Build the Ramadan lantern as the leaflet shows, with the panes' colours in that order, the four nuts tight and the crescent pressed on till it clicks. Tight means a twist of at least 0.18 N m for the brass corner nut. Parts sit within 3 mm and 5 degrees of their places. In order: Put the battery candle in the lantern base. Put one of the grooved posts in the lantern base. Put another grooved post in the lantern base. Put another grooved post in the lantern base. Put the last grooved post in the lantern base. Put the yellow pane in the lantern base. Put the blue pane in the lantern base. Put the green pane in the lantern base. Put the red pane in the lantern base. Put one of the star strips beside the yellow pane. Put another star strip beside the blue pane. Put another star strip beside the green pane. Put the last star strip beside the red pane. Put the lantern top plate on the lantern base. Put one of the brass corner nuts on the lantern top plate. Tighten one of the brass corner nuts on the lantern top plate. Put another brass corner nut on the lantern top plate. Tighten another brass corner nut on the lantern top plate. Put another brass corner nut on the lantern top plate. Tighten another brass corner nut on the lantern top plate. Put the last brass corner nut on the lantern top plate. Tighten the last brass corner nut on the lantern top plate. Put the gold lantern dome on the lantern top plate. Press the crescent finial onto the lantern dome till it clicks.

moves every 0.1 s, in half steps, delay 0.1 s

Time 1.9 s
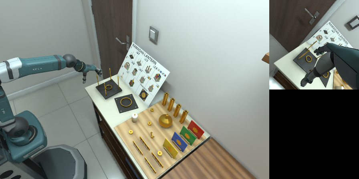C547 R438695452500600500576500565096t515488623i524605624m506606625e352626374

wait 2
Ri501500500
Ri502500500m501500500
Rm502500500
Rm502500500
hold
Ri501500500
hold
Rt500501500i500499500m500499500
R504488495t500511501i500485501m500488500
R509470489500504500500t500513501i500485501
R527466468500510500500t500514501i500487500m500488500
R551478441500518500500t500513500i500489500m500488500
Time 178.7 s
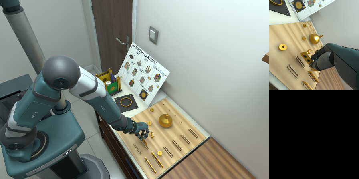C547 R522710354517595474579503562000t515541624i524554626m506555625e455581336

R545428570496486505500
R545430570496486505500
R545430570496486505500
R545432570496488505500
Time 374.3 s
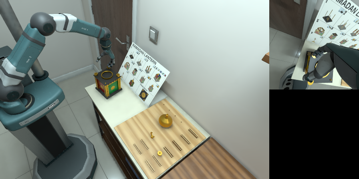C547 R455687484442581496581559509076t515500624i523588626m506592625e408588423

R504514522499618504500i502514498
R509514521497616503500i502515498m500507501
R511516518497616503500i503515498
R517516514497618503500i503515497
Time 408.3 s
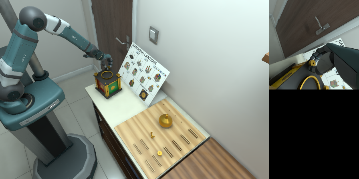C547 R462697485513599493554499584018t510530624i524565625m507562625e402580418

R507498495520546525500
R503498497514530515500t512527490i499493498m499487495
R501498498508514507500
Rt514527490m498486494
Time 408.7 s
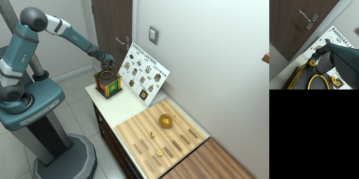C547 R463697484497600504575500567016t508531623i523561624m507562625e403581418

hold
Rt515526489i498492497
R501498498503506503500
R501498498508516507500t516526490
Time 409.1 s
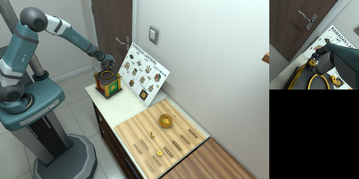C547 R463697484497600504575500566015t509532623i523561624m505562625e403581418

R503498500516528512500
R503498500524538515500
R503500497528542516500t517526490i498489497m501489495
R501500496531542516500
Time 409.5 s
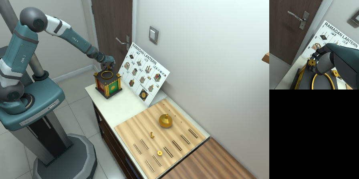C547 R463697484491598518587499550014t508532623i524563624m505560624e403580417

R500500497529538512500
R499502502525528508500t518524490i498487495
R499502504516518506500
hold
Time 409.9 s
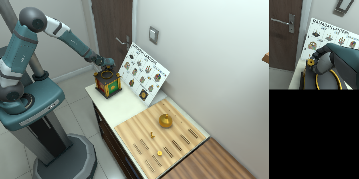C547 R463697483490592537596499529012t509534623i523563625m507559623e403580416

Rt520524490
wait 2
Rt511513497i499493498m499495499
Rt499500500i500499500m500499500
Rt500498500i500502500m500502500
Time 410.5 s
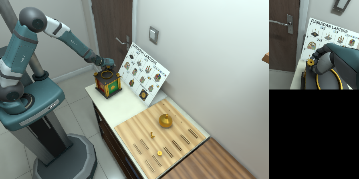C547 R463697483489592539596500527013t509533623i524563625m506559623e403580416

R499502507t501496500i500504500m501504500
Rt505492501i500508500m500508500
Rt508491501m500509501
Rt508491501i500503500m500509501
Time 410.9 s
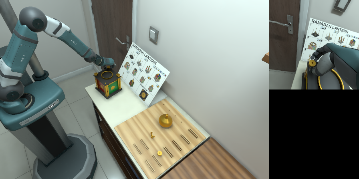C547 R463697484489592539596500527026t510527623i524569625m507565623e403580416

Rt505496501m500508502
R500502500494494498500t501500500m500507502
R499500504484482494500t500502500m499504502
R498498509471464488500m500498500
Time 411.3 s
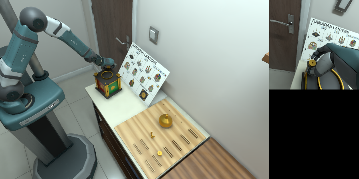C547 R463697484489593536596500529036t516521624i524571625m507574625e403580416

R495496512459444477500
R492498512452428469500
R491498511453420462500m500498500
R490500505460420458500
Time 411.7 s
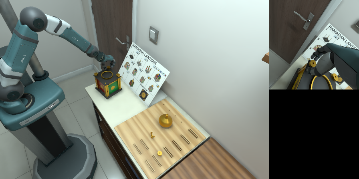C547 R462697485497600505575499566034t516523624i524571625m507572625e403580417

R489502504467422453500
R487502502474432454500
R492504501483448462500
R496502499491468474500
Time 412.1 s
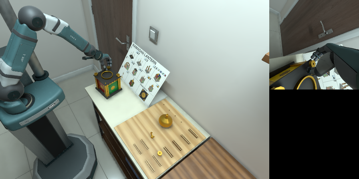C547 R462697485531595490533500595033t516523624i524571625m507571625e401580419

R497502500
Rt500500501
hold
R500500500500500500500
hold
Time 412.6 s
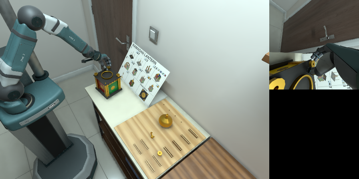C547 R462697485540591490523500597033t515523625i524571625m507571625e400580419

hold
R501502498
R503502497
hold
Rt500499499
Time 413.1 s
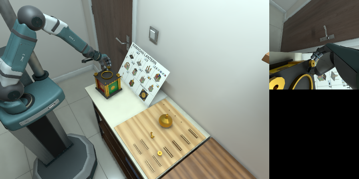C547 R462697484540591490523500597032t515523625i524571625m507571625e400580419

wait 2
Rt500503500i500496500m500495500
hold
Ri500496500m500495500
Rt501504500i500496500m500495500
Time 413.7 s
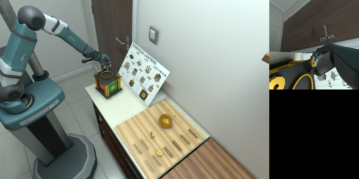C547 R462697484540591490523500597027t515525624i524568625m507566625e400580419

Ri500496500m500495500
Rt500503500i500495500m500499500
Rt500503501i500499500
Rt501508498i499495499m499494498
Rt502519494i498490496m499489495
Rt503526489i498485494m499485493
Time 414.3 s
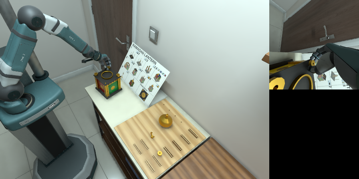C547 R462697485540591490523500597021t515529624i524566626m506563626e400580419

R501500498502502501500t503525490i498485495
R501500498503510508500t503526490i498483495m500486494
R504498498506520518500
R507498498509534529500
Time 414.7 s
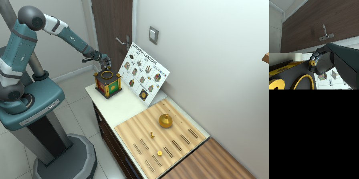C547 R462697485536593490528499596020t514530624i524566625m507562625e400580419

R507498498515548537500
R508498497521556540500
R510498495524558537500t508527490i497485495
R508498494522550527500
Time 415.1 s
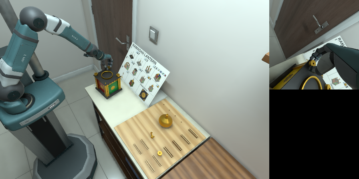C547 R462697485509599494558499581018t509530623i525564625m507562625e402580419

R505498494517538520500
R503498497509522511500t512526490i498491497m498486494
hold
Rt515526490
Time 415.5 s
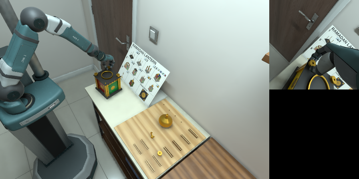C547 R463697484497600504575500566015t508531623i524560624m507562625e403581418

hold
R500498500502502501500
R501498498506510505500
R503498497512520508500t516526490m499485494
R503498497519532514500
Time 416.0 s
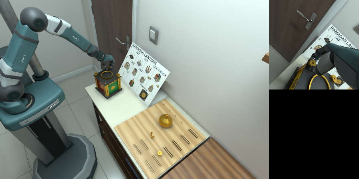C547 R463697484495600506578500563015t508531623i524560624m507562625e403581418

R502500494527542518500t518527490
R502502494530544518500
R501502493531542516500
R501504493526534512500
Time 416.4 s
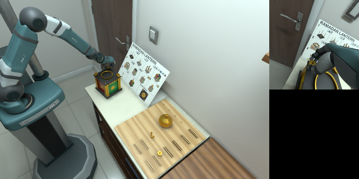C547 R463697484489596527592499540017t517530624i524560625m506563625e403580417

R502504494519524509500t505526489m499485494
R498504493512512505500t494518492i498491496m499484493
Rt490508497i498491497m499485494
R492504493
